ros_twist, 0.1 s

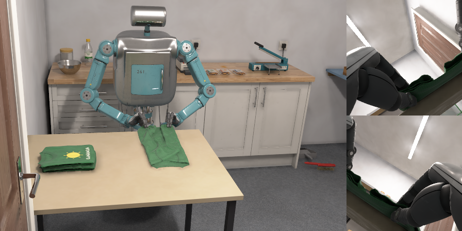R 445 -48 15, 90 33 -28, 26 10 96, 0, tips 14 36 126, 17 51 126, 4 49 127. L 457 74 15, 89 -35 -29, -27 10 -96, 0, tips 13 -36 126, 17 -52 126, 4 -52 126. Base. Camera 2483 -382 856, -91 22 -35, 21 98 5

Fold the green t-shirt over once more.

right_twist: {linear: {x: 0.000, y: 0.000, z: 0.000}, angular: {x: -0.05, y: 0.07, z: 0.00}}
right_gripper: {position: 0.000}
right_thumb: {thumb_x: 0.000, thumb_y: 0.000, thumb_z: 0.000}
right_index: {index_x: 0.000, index_y: 0.000, index_z: 0.000}
right_middle: {middle_x: 0.000, middle_y: 0.000, middle_z: 0.000}
left_twist: {linear: {x: 0.000, y: 0.000, z: 0.000}, angular: {x: 0.00, y: 0.00, z: 0.00}}
left_gripper: {position: 0.000}
left_thumb: {thumb_x: 0.000, thumb_y: 0.000, thumb_z: 0.000}
left_index: {index_x: 0.000, index_y: 0.000, index_z: 0.000}
left_middle: {middle_x: 0.000, middle_y: 0.000, middle_z: 0.000}
cmd_vel: {linear: {x: 0.000, y: 0.000}, angular: {z: 0.00}}
